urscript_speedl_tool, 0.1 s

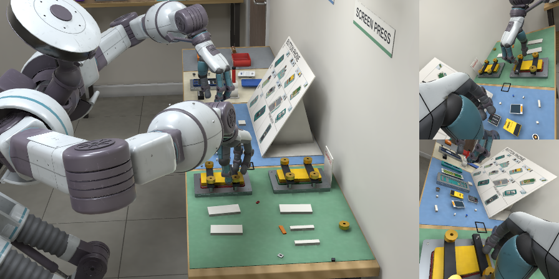R 56 776 1342, 3 100 4, 56 -5 83, 40, tips 20 22 154, 34 84 155, 9 83 154. L 0 676 1657, -1 100 0, -73 -1 68, 30, tips 22 -33 153, 34 -83 155, 9 -83 154. Camera 838, -1 45 89, 100 2 0

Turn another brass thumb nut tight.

speedl(in_tool([0.050, 0.017, 0.000, 0.00, 0.00, 0.00]), a=5) # right
rq_move(184) # right
set_thumb([0.007, 0.017, 0.002]) # right
set_index([0.000, 0.000, 0.000]) # right
set_middle([0.000, 0.000, 0.000]) # right
speedl(in_tool([0.000, -0.002, 0.000, 0.00, 0.00, 0.00]), a=5) # left
rq_move(190) # left
set_thumb([0.000, 0.000, 0.000]) # left
set_index([0.000, 0.000, 0.000]) # left
set_middle([0.000, 0.000, 0.000]) # left
